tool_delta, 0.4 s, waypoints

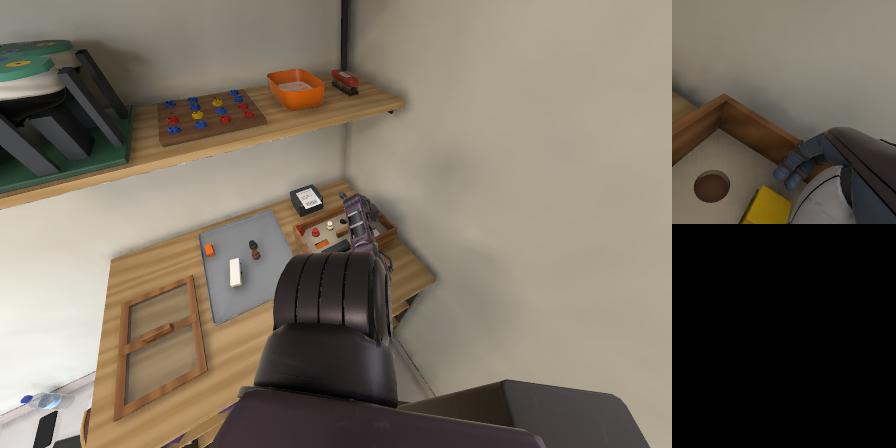R 115 660 609, -12 97 22, 85 -1 52, 39, tips 12 13 105, 20 65 105, 6 65 105, -8 33 55, -18 33 49. Base. Head -83 49. Camera 754, 0 75 66, 100 0 0

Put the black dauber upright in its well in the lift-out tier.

R532443462503497479493t500504500i500497500m499498500r500500500l500499501 B500500500
